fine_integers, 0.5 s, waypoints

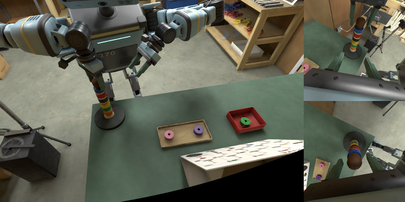R 422 -136 247, 0 0 -100, -90 -44 0, 70. L 394 36 241, 14 -78 -61, -99 -17 -1, 62. Camera 992 -92 709, -63 21 -75, 36 93 -3
42191,-13641,24681,26663,-16610,-18,7035,39425,3604,24079,18381,-15559,9049,6220

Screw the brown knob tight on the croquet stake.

42182,-13617,29799,26678,-16587,-22,7035,39422,3603,24080,18407,-15556,9051,6220
